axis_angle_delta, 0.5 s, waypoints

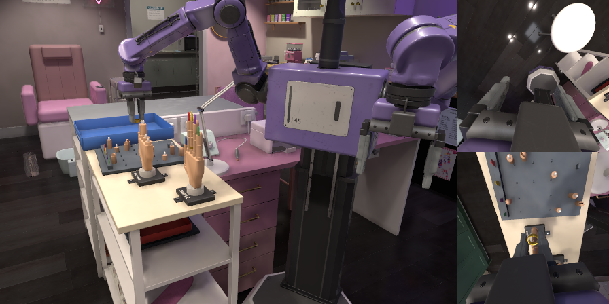R 329 -543 186, 1 -1 -100, -89 46 -1, 21. L 504 248 245, 0 0 -100, 0 -100 0, 94. Base. Camera 1115 268 475, -81 -47 -35, -51 86 2

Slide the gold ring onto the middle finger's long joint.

right position: 4.0 6.8 5.4; rotation: 0.04 0.05 -1.00 3.9; gripper: 0.0
left position: 0.0 0.0 0.0; rotation: -0.99 -0.09 -0.12 0.1
base: 0.0 0.0 0.0
